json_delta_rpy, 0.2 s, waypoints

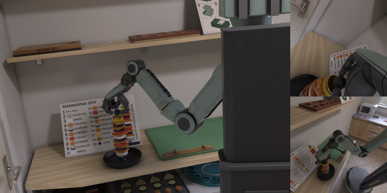R 363 566 1131, 11 -2 -99, 16 99 0, 20, tips 22 29 129, 23 84 130, 8 53 87, -13 48 78. Base. Camera -1034 226 1617, 95 13 -28, 11 -99 -9

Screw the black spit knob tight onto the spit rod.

{"arm": {"position": {"x": -0.4, "y": 3.2, "z": 0.8}, "rotation": {"roll": -0.1, "pitch": -2.3, "yaw": 39.3}, "grip": 0.17, "thumb": {"thumb_x": 0.0, "thumb_y": 0.8, "thumb_z": -0.1}, "index": {"index_x": -0.1, "index_y": -1.3, "index_z": -0.2}, "middle": {"middle_x": 0.0, "middle_y": -0.3, "middle_z": 2.8}, "ring": {"ring_x": 0.0, "ring_y": 0.2, "ring_z": 1.2}}, "base": {"forward": -0.1, "left": -0.1, "turn_left": 0.0}}
